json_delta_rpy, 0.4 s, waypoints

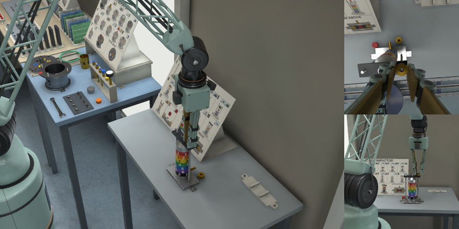R 625 -271 1083, 0 0 -100, -21 -98 0, 25. Camera 5 -1200 2047, 40 68 -61, 86 -51 0

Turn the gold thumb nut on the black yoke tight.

{"arm": {"position": {"x": 0.0, "y": -0.1, "z": 0.1}, "rotation": {"roll": 0.1, "pitch": 0.0, "yaw": 0.0}, "grip": 0.23}}
